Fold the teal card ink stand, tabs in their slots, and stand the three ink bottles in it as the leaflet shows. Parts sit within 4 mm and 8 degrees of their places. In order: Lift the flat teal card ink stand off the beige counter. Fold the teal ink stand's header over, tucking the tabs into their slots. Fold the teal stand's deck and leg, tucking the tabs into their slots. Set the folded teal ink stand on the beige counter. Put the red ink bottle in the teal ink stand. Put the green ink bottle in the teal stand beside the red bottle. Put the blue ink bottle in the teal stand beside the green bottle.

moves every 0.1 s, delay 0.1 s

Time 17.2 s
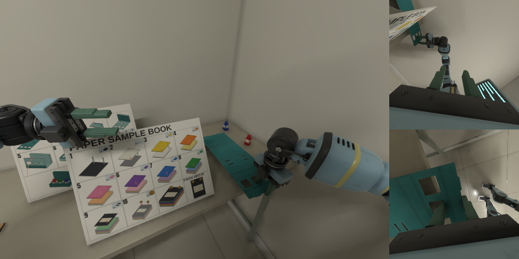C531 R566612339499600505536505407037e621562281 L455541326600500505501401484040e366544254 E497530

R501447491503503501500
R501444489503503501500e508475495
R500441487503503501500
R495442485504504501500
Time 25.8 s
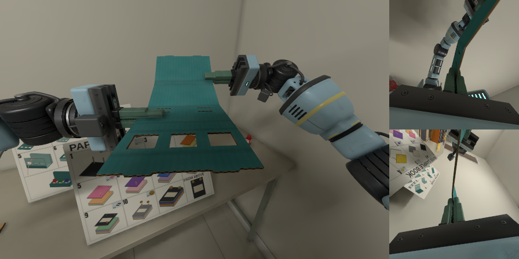C531 R510521359400500495503420440002e595553298 L488529311600500505499401515002e373533261 E497530

R501505496521500502500 L500488503471500498500
R500506496521500501500 L500488503471500498500
R500509496521500501500 L500489504471500498500e505483498
R500514494521500502500 L500489504470500499500
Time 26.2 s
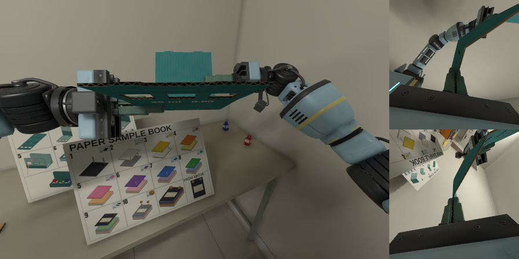C531 R510523357400500495504442418002e596556298 L488524313600500505497416555002e374527261 E497530

R501517493521500502500 L500489505470500499500
R501518491521500501500 L500489505471500498500
R501518489521500501500 L500490505471500498500
R501517486521500501500 L500490506471500499500
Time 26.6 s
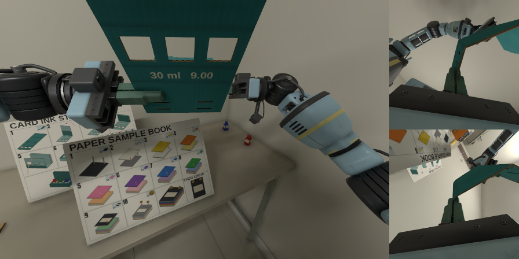C531 R510529354400499496504470405002e598563296 L487519315600500505496447585002e376520260 E497530

R502515484521499501500 L500490506471500499500e506491501
R502513481521499501500 L501491506471500499500e505493501
R501511479521499501500 L500492506471500499500e504496502
R501508477521499501500 L500491506471500499500e504495502
